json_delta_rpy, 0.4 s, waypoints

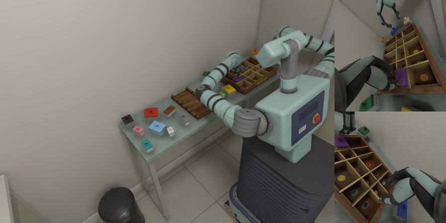R 487 -409 137, -3 -1 -100, 99 13 -3, 36, tips 13 15 105, 20 64 105, 5 63 105. L 512 -170 100, 2 -3 -100, -52 85 -3, 19, tips 13 -25 104, 20 -57 105, 6 -56 105. Base. Camera -300 809 978, 65 -35 -68, -57 -81 -13

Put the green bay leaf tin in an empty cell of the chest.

{"right": {"position": {"x": 80.1, "y": 117.3, "z": -12.2}, "rotation": {"roll": 0.1, "pitch": 1.8, "yaw": 8.4}, "thumb": {"thumb_x": 0.1, "thumb_y": 0.2, "thumb_z": 0.0}, "index": {"index_x": 0.0, "index_y": -0.4, "index_z": 0.0}, "middle": {"middle_x": 0.0, "middle_y": -0.4, "middle_z": 0.0}}, "left": {"position": {"x": -29.9, "y": 140.5, "z": 29.1}, "rotation": {"roll": 0.7, "pitch": 0.4, "yaw": 7.3}, "grip": 0.44, "thumb": {"thumb_x": 0.0, "thumb_y": 8.2, "thumb_z": 0.0}, "index": {"index_x": 0.0, "index_y": -6.6, "index_z": 0.0}, "middle": {"middle_x": 0.0, "middle_y": -8.0, "middle_z": 0.0}}, "base": {"forward": -0.1, "left": 0.1, "turn_left": 0.0}}
